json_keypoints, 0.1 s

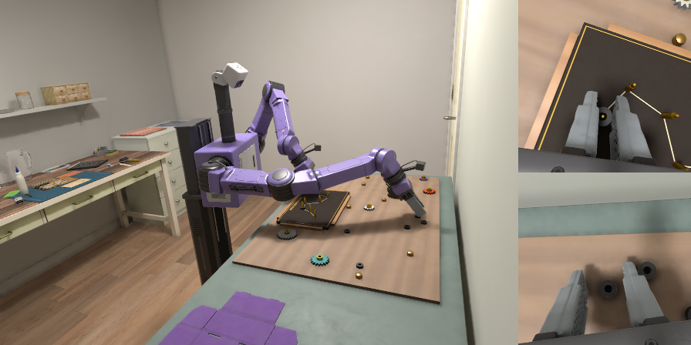R 791 -193 840, 56 1 -83, 0 -100 -1, 38. L 441 -42 860, 56 0 -83, 0 -100 0, 17. Base. Camera 650 -1317 1356, -32 89 -31, 95 31 -11
{"right": {"points": [723.5, -194.1, 939.4, 791.2, -164.1, 840.5, 791.4, -222.1, 840.1]}, "left": {"points": [374.3, -42.7, 959.3, 441.5, -61.1, 859.8, 441.5, -23.7, 860.0]}, "base": [0.0, 0.0, 0.000]}

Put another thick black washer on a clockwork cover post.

{"right": {"points": [723.6, -194.2, 933.2, 791.3, -164.2, 834.3, 791.5, -222.2, 833.9]}, "left": {"points": [374.4, -42.8, 952.1, 441.6, -52.5, 852.7, 441.6, -32.4, 852.8]}}
